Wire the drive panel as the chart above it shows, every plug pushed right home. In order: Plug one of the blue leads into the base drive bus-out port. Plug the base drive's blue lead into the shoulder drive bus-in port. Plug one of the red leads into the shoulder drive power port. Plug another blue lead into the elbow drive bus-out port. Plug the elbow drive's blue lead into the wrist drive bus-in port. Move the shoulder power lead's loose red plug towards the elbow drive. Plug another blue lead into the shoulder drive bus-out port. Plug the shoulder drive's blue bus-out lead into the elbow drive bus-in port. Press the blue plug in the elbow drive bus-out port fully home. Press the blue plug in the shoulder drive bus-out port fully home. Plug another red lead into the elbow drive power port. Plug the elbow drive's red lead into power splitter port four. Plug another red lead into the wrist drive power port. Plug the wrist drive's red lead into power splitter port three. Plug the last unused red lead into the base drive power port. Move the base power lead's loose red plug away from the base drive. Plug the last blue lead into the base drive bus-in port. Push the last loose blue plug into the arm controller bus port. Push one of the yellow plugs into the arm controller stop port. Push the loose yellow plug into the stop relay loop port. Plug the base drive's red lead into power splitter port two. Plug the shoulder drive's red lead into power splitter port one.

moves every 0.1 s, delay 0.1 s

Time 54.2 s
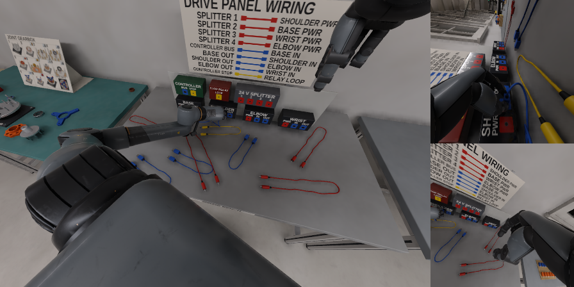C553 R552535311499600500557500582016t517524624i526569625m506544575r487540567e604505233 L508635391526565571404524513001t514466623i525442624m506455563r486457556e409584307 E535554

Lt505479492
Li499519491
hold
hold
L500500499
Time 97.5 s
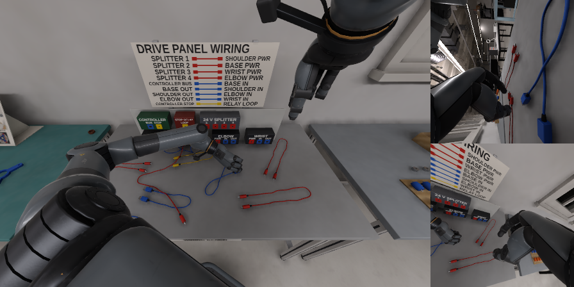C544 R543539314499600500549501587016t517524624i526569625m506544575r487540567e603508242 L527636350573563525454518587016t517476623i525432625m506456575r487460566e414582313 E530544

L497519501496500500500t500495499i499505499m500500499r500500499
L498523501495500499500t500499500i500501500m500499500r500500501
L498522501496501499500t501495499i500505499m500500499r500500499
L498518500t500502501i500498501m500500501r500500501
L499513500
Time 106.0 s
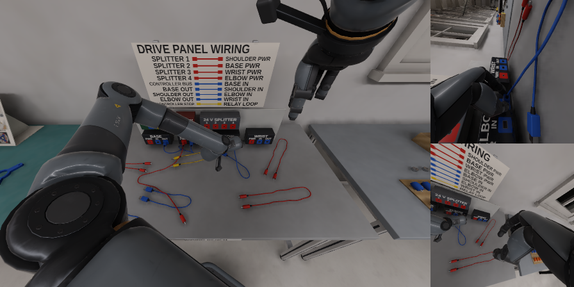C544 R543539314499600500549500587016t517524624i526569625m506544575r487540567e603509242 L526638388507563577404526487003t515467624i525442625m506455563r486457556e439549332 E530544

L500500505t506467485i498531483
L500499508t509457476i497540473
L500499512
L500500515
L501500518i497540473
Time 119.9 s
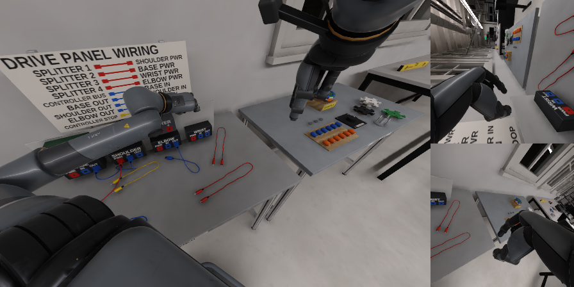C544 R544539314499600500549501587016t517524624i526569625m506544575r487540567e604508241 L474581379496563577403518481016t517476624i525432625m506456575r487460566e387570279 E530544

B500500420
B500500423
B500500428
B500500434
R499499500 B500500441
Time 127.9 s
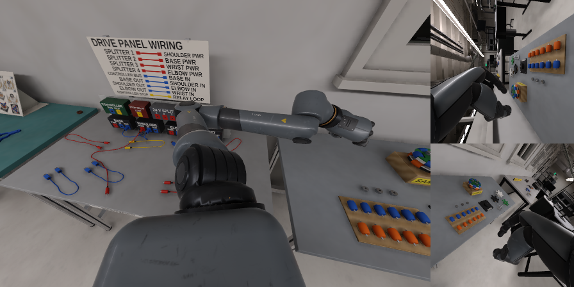C544 R597540241499600501600500508016t517524624i526569625m506544575r487540567e571508151 L611581336562563546430518569016t517476624i525432625m506456575r487460566e480570351 E585544

hold
hold
hold
B496500500
B485500499
B473500500
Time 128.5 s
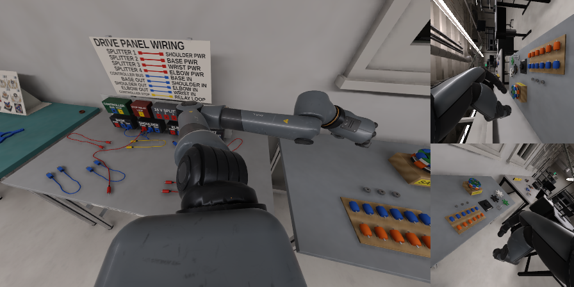C544 R597540241499600501600501508016t517524624i526569625m506544575r487540567e570508150 L611581335562563546431517570016t517476624i525432625m506456575r487460566e480570351 E586544

B468500504
B473499507
hold
B498500508
B501500511
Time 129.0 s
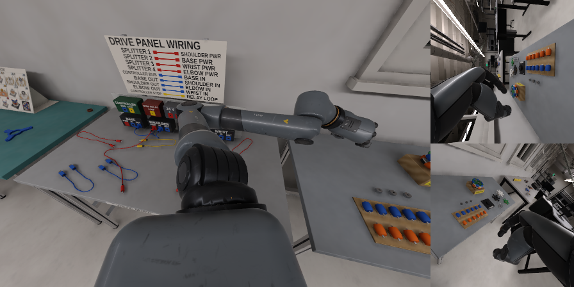C544 R597539241501600501600499508016t517524624i526569625m506544575r487540567e573508150 L612580335563562546431518570016t517476624i525432625m506456575r487460566e484570351 E586544

L507503500 B501500518
B501499527
R492496501 B500499536
L496499502 B499500544
R501501502 L500501502 B499500551
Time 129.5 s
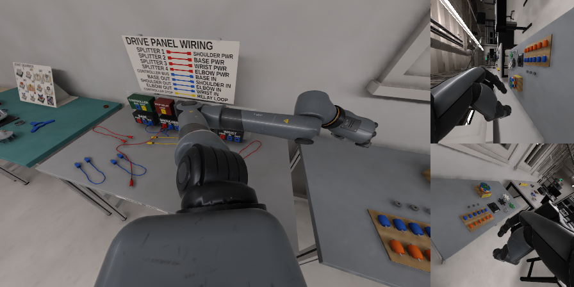C544 R597539241500600501600500508016t517524624i526569625m506544575r487540567e570508149 L612580335563563546431518570016t517476624i525432625m506456575r487460566e484570351 E586544

B500500557
B500500563
B500500568
R498499501 L497499501 B500500573
B500500577
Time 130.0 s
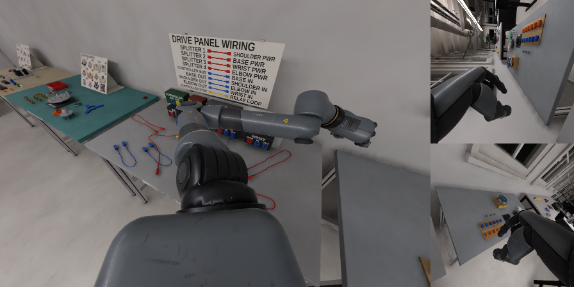C544 R597540241499600501600501508016t517524624i526569625m506544575r487540567e568508149 L611581335562563546431518570016t517476624i525432625m506456575r487460566e484570351 E586544

B500500581
B500500583
B499500584
B499500584
B500500585
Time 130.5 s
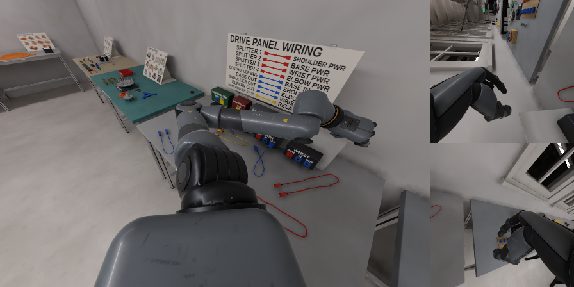C544 R597540241499600501600501508016t517524624i526569625m506544575r487540567e568508148 L611581335562563546431518570016t517476624i525432625m506456575r487460566e484570351 E586544

B500500584
B499500582
B499500579
B500500576
B500500571
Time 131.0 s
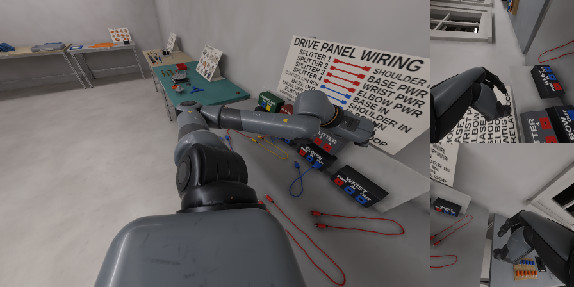C544 R597540241499600501600501508016t517524624i526569625m506544575r487540567e568508148 L611581335562563546431518570016t517476624i525432625m506456575r487460566e484570351 E586544

B500500566
B500500560
B500500554
B499500547
L501500499 B499500540
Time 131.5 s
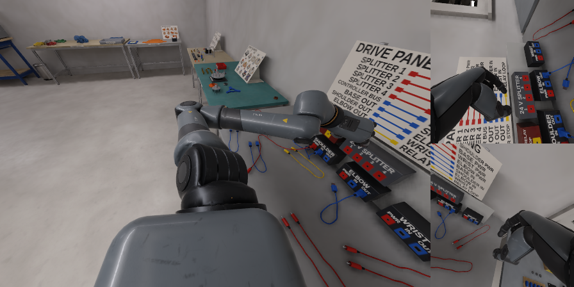C544 R597540241499600501600501508016t517524624i526569625m506544575r487540567e569508149 L611581335562563546431518570016t517476624i525432625m506456575r487460566e482570351 E586544

B500500532
R500500498 B500500525
L501499499 B500500517
L501499498 B500500508
hold
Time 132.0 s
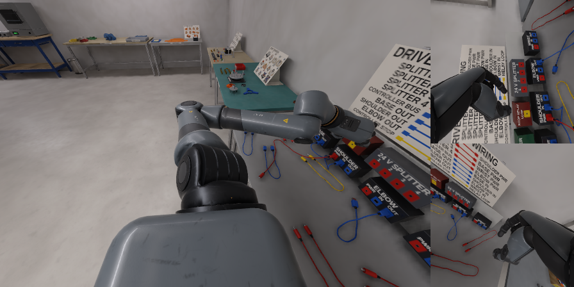C544 R597540241499600501600501508016t517524624i526569625m506544575r487540567e570508150 L612581335562563546431518570016t517476624i525432625m506456575r487460566e481570351 E586544

hold
hold
hold
hold
E498500
E482500
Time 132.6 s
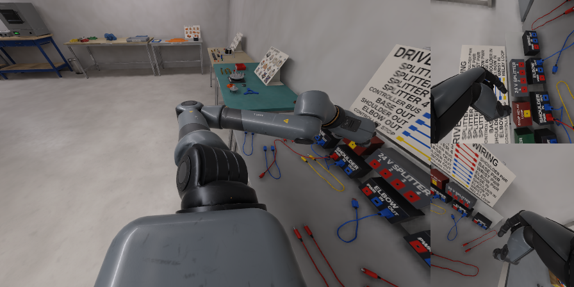C544 R597540241499600501600500508016t517524624i526569625m506544575r487540567e570508150 L612581335562563546431518570016t517476624i525432625m506456575r487460566e481570351 E586544

E455500
E420500
E389500
E366500
E355500
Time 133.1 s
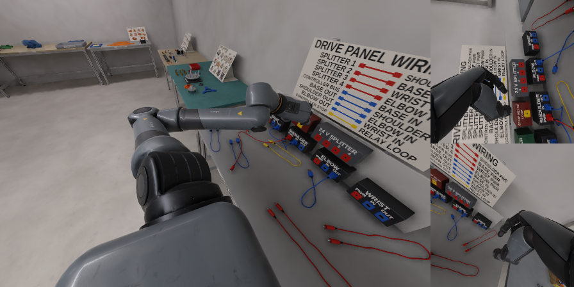C544 R587540273499600501591500541016t517524624i526569625m506544575r487540567e592508179 L568581366543563565411518542016t517476624i525432625m506456575r487460566e439570336 E566544

E355500
E369500
E394500
E428500
hold
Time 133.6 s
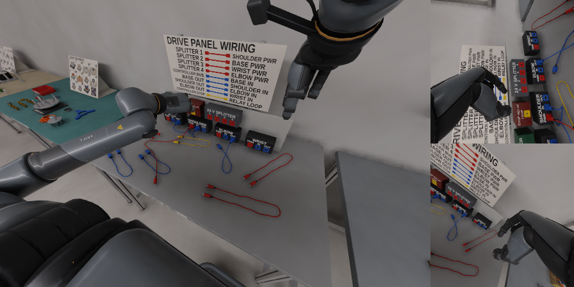C544 R537540317499600500543500590016t517524624i526569625m506544575r487540567e602508249 L462581376491563577405518474016t517476624i525432625m506456575r487460566e383570270 E526544

hold
hold
hold
hold
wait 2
L508514500497498499500
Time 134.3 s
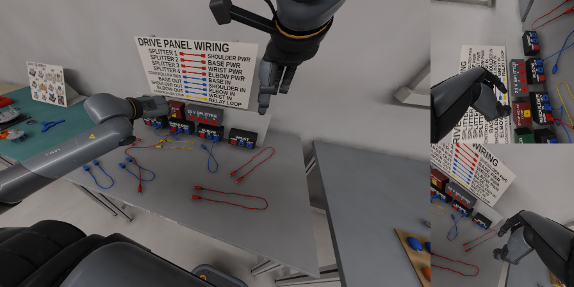C544 R528540320499600500534500594016t517524624i526569625m506544575r487540567e599508258 L448581372484563576408518466016t517476624i525432625m506456575r487460566e380570259 E520544

L516528501494496498500
L521537502492494497500
L524541503490493496500
L525542503488492495500
L524542502487491495500
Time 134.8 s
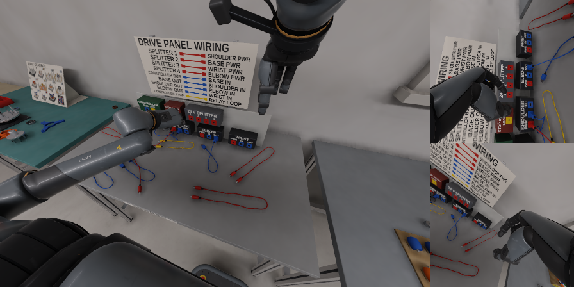C544 R528540320499600500534500594016t517524624i526569625m506544575r487540567e599508258 L458598373480574565412516455016t517476624i525432625m506456575r487460566e382574267 E520544

L523542502487491494500e518527523
L524542503487491493500
L524542507487491492500
L524540513487491492500
L524536522488491492500
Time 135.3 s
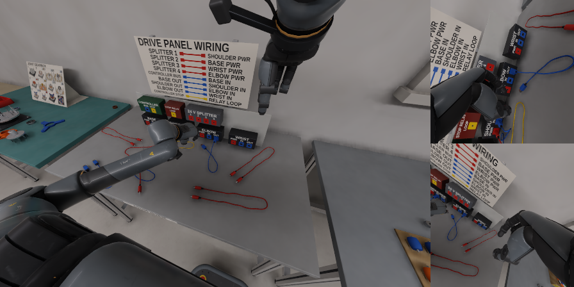C544 R528539320499600500534500594016t517524624i526569625m506544575r487540567e599508258 L471622374481589541424513436016t517476624i525432625m506456575r487460566e393588280 E520544

L523529530490492493500
L520520535492494494500
L515513536494495495500
L510507531496497496500
L507504524
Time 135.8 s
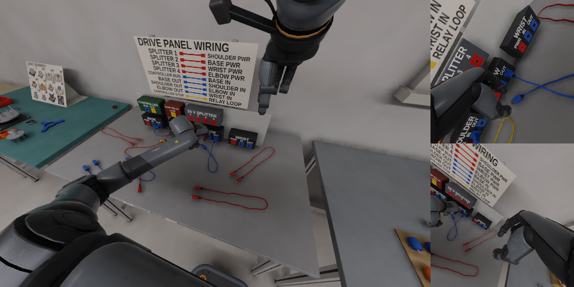C544 R528540320499600500534500594016t517524624i526569625m506544575r487540567e599508258 L482634390486596523434509426016t517476624i525432625m506456575r487460566e410597294 E520544

L503501513
hold
hold
hold
hold
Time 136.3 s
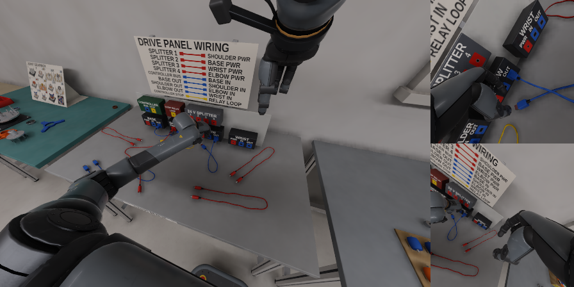C544 R528540320499600500534500594016t517524624i526569625m506544575r487540567e599508258 L484635395488597523434509426016t517476624i525432625m506456575r487460566e415598299 E520544

hold
hold
L499500500
hold
L500500500500499500500
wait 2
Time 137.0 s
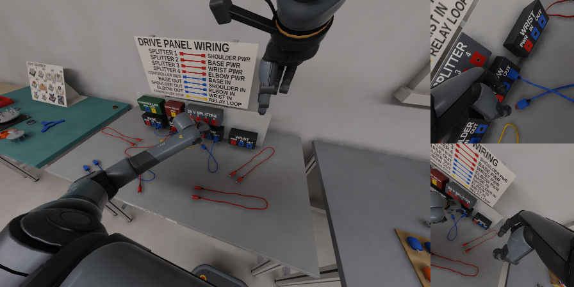C544 R528540320499600500534500594016t517524624i526569625m506544575r487540567e599508258 L484635395487597523434509425016t517476624i525432625m506456575r487460566e415598299 E520544

L501509497501500499500t500499500i500501500
L501519493502500497500
L501525493502500497500
L501524495502500498500
L500520497
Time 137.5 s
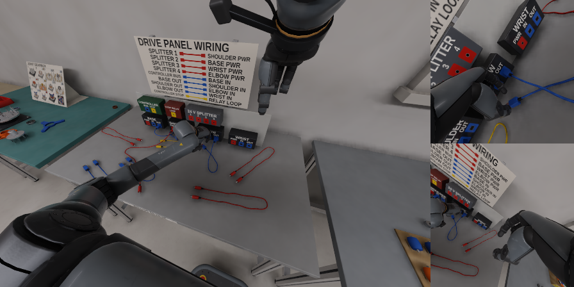C544 R528540320499600500534500594016t517524624i526569625m506544575r487540567e599508258 L484643393490596525435513425015t517475624i525432625m506456575r487460566e414601295 E520544

L500515499
L501508500
L500504500500499500500
hold
Lt502500500
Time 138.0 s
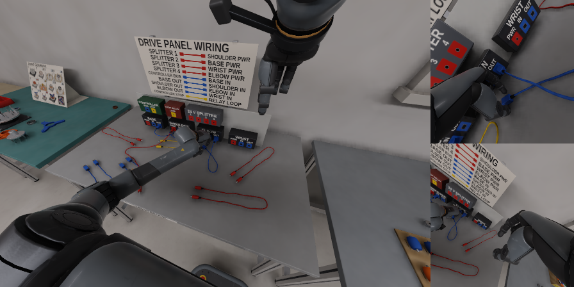C544 R528539320499600500534500594016t517524624i526569625m506544575r487540567e599508258 L484647393491596526435514425015t516475624i525432625m506456575r487460566e416604294 E520544

L499503500t502498500i500502500
L499502500t502496499i500504499
L499501500t501492499i499508498m500500497r500500498
Lt501489498i499510497r500500497
Lt501494499i500505499m500500497r500500497
Lt501494499i500505499m500500497r500500497
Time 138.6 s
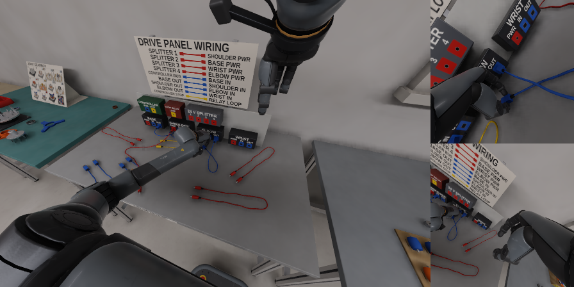C544 R528540320499600500534501594016t517524624i526569625m506544575r487540567e599508258 L484648392491596526435514425004t517469623i525440623m506456572r487460565e415604293 E520544

Lm500500497r500500497
Lt501493498i499507498m500500497r500500497
Lm500500497r500500497
Lt501493498i499507498m500500497
Lm500500497r500499498
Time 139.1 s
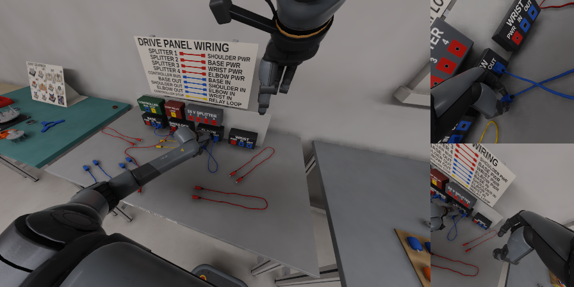C544 R528540320499600500534500594016t517524624i526569625m506544575r487540567e599508258 L484648392491596526435514425003t516467622i525440624m506456568r487459560e415604293 E520544

L501498500m500500497r500499498
L500497500i499507498m500499498
L499491498500505500500
L498483494500513500500t502492498i499508497m500499499r500499499
L496481487500523500500
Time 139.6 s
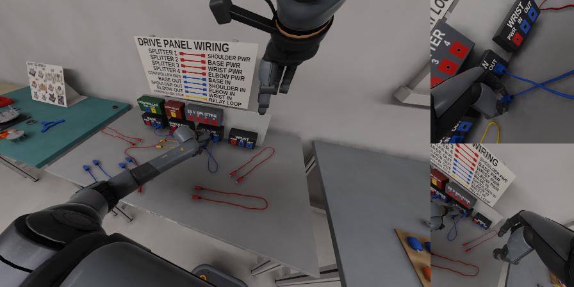C544 R528540320499600500534501594016t517524624i526569625m506544575r487540567e599508258 L484646392491596526433514427003t516467622i525441624m506455564r487459557e414602293 E520544

L493487480500532500500
L491495477500536500500
L490499477499537500500e482466505
L490504478499537500500e493482504
L491509480499537500500
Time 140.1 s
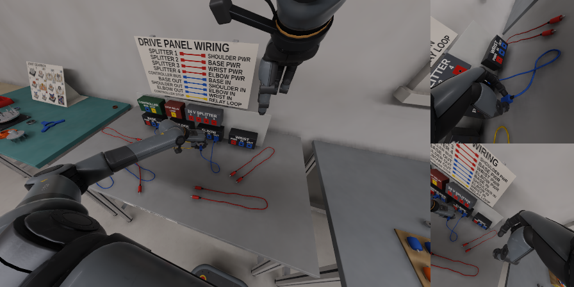C544 R528540320499600500534500594016t517524624i526569625m506544575r487540567e599508258 L480641383506596527405513473004t516468623i525441624m506455563r486458556e401584295 E520544

L494514485499530499500
L498517492499517499500
L500515497499507499500
L500507500500502500500
L500502500
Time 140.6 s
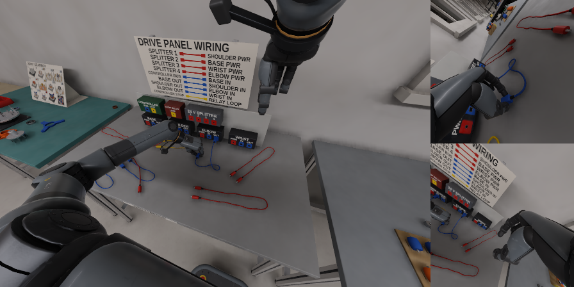C544 R528540320499600500534501594016t517524624i526569625m506544575r487540567e599508258 L478647376518596521402515515003t516468623i525441624m506455563r486458556e403586297 E520544

hold
hold
L499503498510499496500t503494499i500505499
L498504495521498492500t503495499i500504499
L497504493526498491500t503496499i500503499m500500501
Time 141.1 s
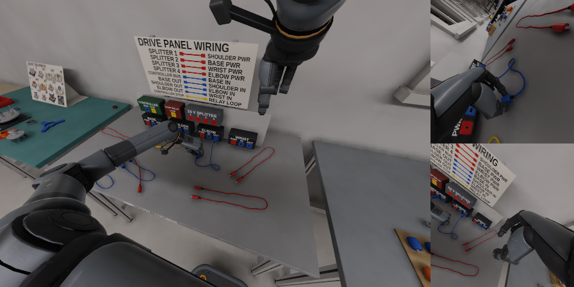C544 R528540320499600500534501594016t517524624i526569625m506544575r487540567e599508258 L478648376520594527402516515004t516468623i525441624m506455563r486458556e402587295 E520544

L498504493527498491500t503497500r500500501
L499505495527497490500t502498500m500501502r500500502
L498505496525497491500i500503499m500501502e499525464
L498504498516498495500m500501502r500501502
L498502500t502498500m500500502
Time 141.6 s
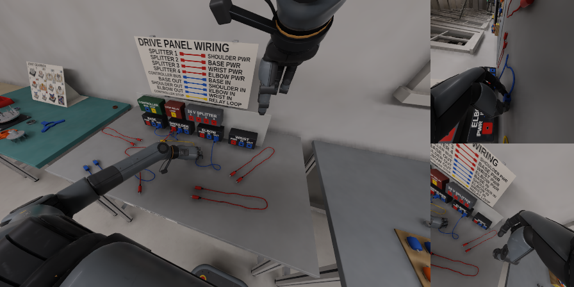C544 R528540320499600500534501594016t517524624i526569625m506544575r487540567e599508258 L478648375532567567405523521004t517468623i525440624m506456565r487458558e396596276 E520544

Lr500501502
hold
Lt502497499i500505499m500500502
L500499500t502490497i499511496m500500501
L501495500t503483494i499519493m500500499r500499499
L502484500t503481493i498520491m500500497r500499498
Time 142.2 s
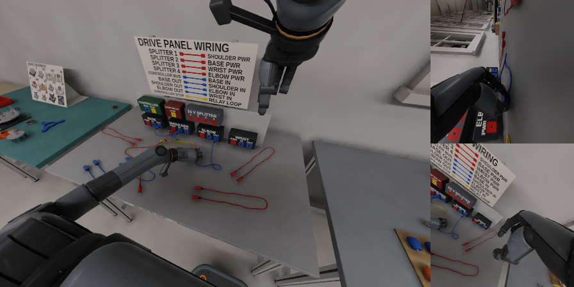C544 R528540320499600500534500594016t517524624i526569625m506544575r487540567e599508258 L478648375532563571405524522003t517467623i525440624m506456568r487459560e396598274 E520544

L505474498t503480493r500499497
L518470494t504480493m500500497
L531473490m500499498
L542483487500500499500t506480493
L547493485
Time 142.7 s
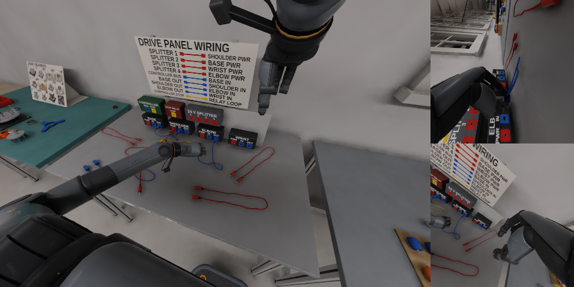C544 R528540320499600500534500594016t517524624i526569625m506544575r487540567e599508258 L485636373531563571405523521002t514466623i525442624m506456564r487458557e393590278 E520544

L550498485
L549500486499499499500
L549501488
L549503491
L547505504
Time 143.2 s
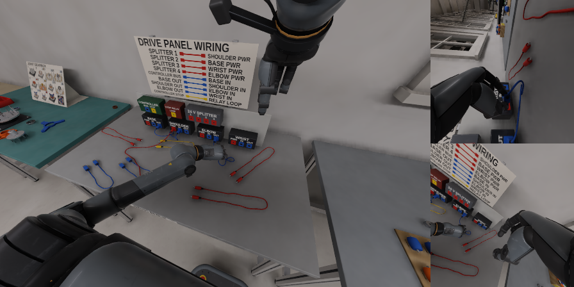C544 R528540320499600500534500594016t517524624i526569625m506544575r487540567e599508258 L511635365532564570405525521002t515466623i525442624m506455564r487458557e407607278 E520544

L543506517e543517517
L532506527e535506523
L520506532500500499500t507480493r500499499
L511505529
L506503522
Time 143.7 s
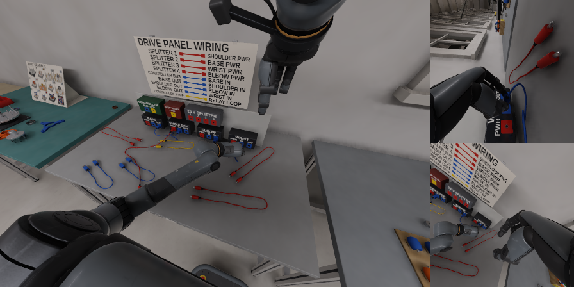C544 R528540320499600500534500594016t517524624i526569625m506544575r487540567e599508258 L531638374532563570405525521002t515467623i525442624m506455564r486457557e427614288 E520544

L502501512
L500500504
hold
hold
L502502501497495499500
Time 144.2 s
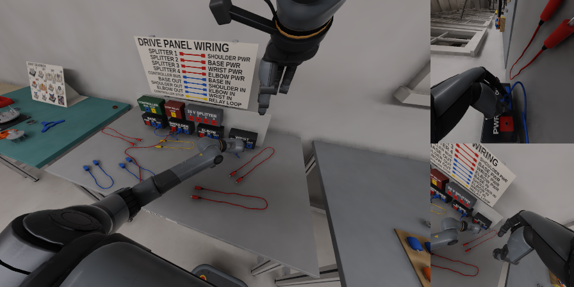C544 R528540320499600500534500594016t517524624i526569625m506544575r487540567e599508258 L533639380532563570406525521002t515467623i525442624m506455564r486457556e430612293 E520544

L503503502496491497500
L503502501497493497500
hold
hold
hold
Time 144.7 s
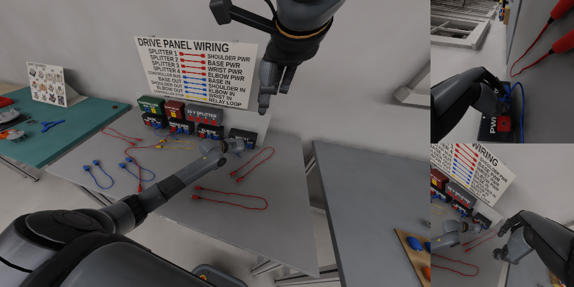C544 R528540320499600500534501594016t517524624i526569625m506544575r487540567e599508258 L534639381528565570405529512002t515467623i525442624m506455564r486457556e435616289 E520544

L500499501
L502498502t508480493
L503499505
L503500507
hold
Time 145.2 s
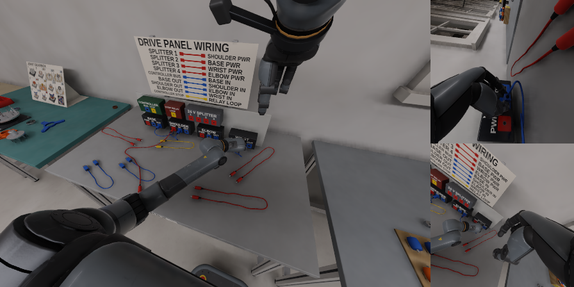C544 R528540320499600500534500594016t517524624i526569625m506544575r487540567e599508258 L535639382528565570405529512003t518467623i525442624m506455564r486457556e435616290 E520544

L500499503
L500500503t503479492
hold
hold
L499500501
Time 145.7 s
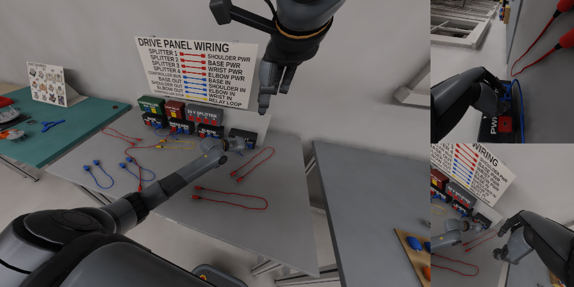C544 R528540320499600500534500594016t517524624i526569625m506544575r487540567e599508258 L535639383528565570405529512003t519467623i525442624m506455564r486457556e436615291 E520544

L498500499500500500500
L498500497
L499500496
hold
L500500498
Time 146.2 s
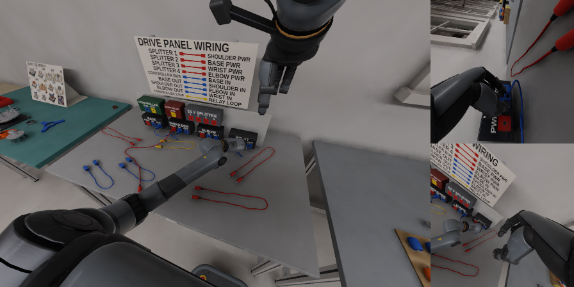C544 R528540320499600500534501594016t517524624i526569625m506544575r487540567e599508258 L534639381528565570405529512003t518467623i525442624m506455564r486457556e435616289 E520544

hold
hold
Lt503480493
hold
L500499499501502502500
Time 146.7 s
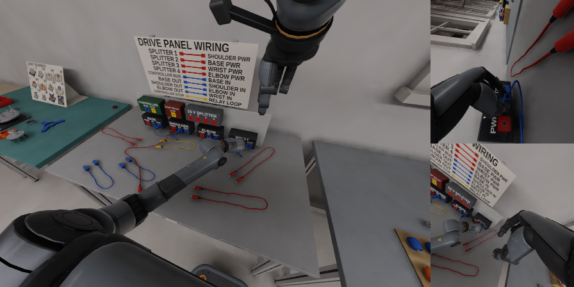C544 R528540320499600500534501594016t517524624i526569625m506544575r487540567e599508258 L534639381528565570405529512003t517467623i525442624m506455564r486457556e435616289 E520544

L501499499503507506500
L501499499503508506500
L500500500502505503500
hold
hold
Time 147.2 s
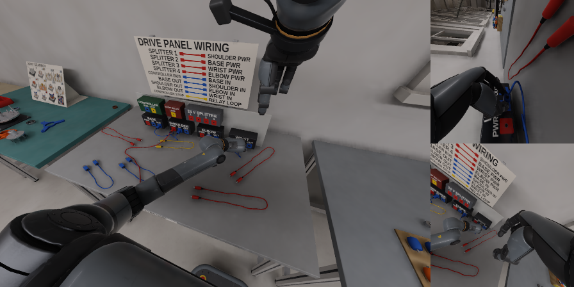C544 R528540320499600500534501594016t517524624i526569625m506544575r487540567e599508258 L535639381530565570405522521002t516467623i525442624m506455564r486457556e432612294 E520544

hold
hold
L499500501498496498500
L499500503496493497500
L501500505497495498500
L503499507500498499500t506480493
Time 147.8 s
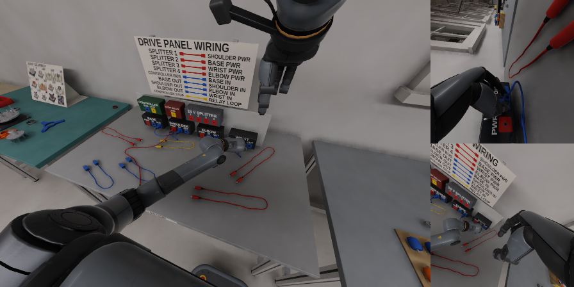C544 R528540320499600500534501594016t517524624i526569625m506544575r487540567e599508258 L534639381528566570404524516002t516467623i525442624m506455564r486457556e434614292 E520544

L502499505
hold
L500500502
hold
Lt506475490i498523489
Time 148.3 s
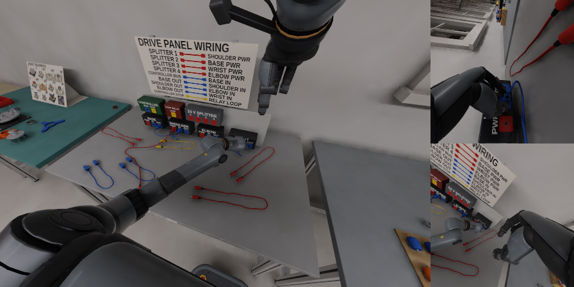C544 R528540320499600500534500594016t517524624i526569625m506544575r487540567e599508258 L535639383528566570404525514002t516467623i525442624m506455564r486457556e435614293 E520544

L501501504t508463481i497534480r500501501
L502501507t508460478i497537476r500501500
L504502510t509459477
L504501512
L504501514i497537476
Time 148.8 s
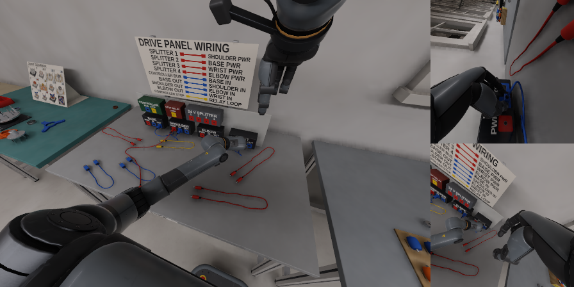C544 R528539320499600500534500594016t517524624i526569625m506544575r487540567e600508259 L536639385528566570404525514000t515466622i524443623m506455564r486458557e436613295 E520544

L505502515t508460478
hold
hold
L500501505t507469486i498529484
L499500500t502489497i499511496
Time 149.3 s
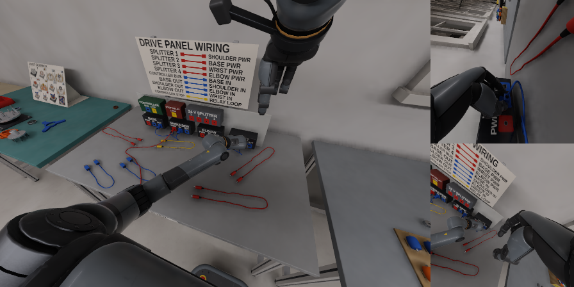C544 R528539320499600500534500594016t517524624i526569625m506544575r487540567e600508259 L537639387528566570404526514000t513465622i524443623m506455564r486458556e438612297 E520544

L499500499t500501500i500499500
L499500499500500500500t501501500
L498497497t501501500i500498500
L496494494t501501500i500498500
R499500500 L495489490t500503500i500498500e496505492
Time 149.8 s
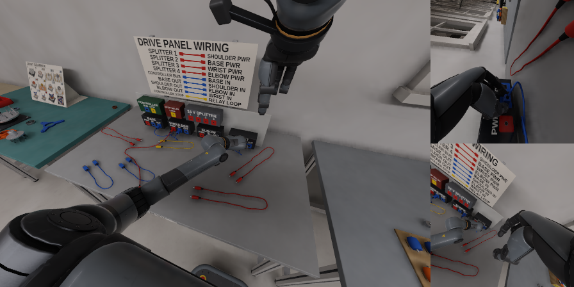C544 R528540320499600500534501594016t517524624i526569625m506544575r487540567e599508258 L536639384528566570404526514005t513468623i525439624m506455564r486458556e436613294 E520544

L494486486i500498499
L491488475497499501500t502507500i501494500m500501505r500501504
L484492466493497502500i501494501m500500506r500502506
L474495461490496503500t502504500m500500506r500502507
L464495463488495503500t502501501i500498501m500500506r500501506
